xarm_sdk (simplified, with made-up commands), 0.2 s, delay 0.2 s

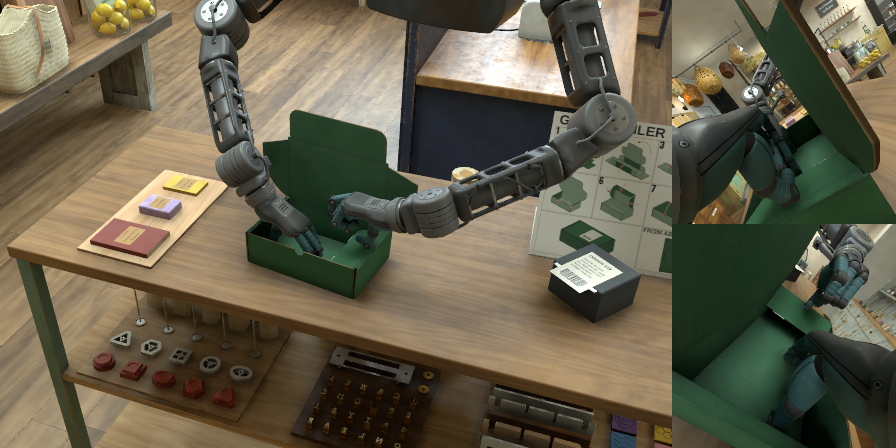R 493 -54 854, -1 3 -100, -7 100 3, 96, tips 13 -12 123, 21 101 125, 4 98 124, -12 102 122. L 463 48 932, 3 -50 -87, -6 87 -50, 28, tips 17 -18 107, 16 -78 108, 6 -44 74, -10 -40 66. Base. Camera 1488 665 1776, -70 -44 -57, -53 85 1
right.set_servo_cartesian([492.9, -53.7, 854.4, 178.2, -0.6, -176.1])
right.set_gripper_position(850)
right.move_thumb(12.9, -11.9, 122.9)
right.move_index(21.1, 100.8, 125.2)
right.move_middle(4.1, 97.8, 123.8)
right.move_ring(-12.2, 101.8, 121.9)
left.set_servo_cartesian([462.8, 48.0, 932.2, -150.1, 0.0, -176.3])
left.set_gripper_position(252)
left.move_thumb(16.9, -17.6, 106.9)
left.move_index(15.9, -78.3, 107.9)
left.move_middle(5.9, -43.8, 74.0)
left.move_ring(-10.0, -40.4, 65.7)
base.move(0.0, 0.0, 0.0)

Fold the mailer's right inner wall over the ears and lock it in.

right.set_servo_cartesian([486.1, -55.5, 842.9, 178.5, -1.3, -176.0])
right.set_gripper_position(719)
right.move_thumb(14.7, -6.4, 124.6)
right.move_middle(4.4, 100.1, 125.1)
right.move_ring(-12.2, 101.9, 121.9)
left.set_servo_cartesian([459.1, 65.1, 948.6, -146.7, -0.3, -176.3])
left.set_gripper_position(286)
left.move_thumb(15.6, -12.8, 107.0)
left.move_index(15.9, -78.4, 107.8)
left.move_middle(5.9, -43.8, 74.1)
left.move_ring(-10.0, -40.4, 65.8)
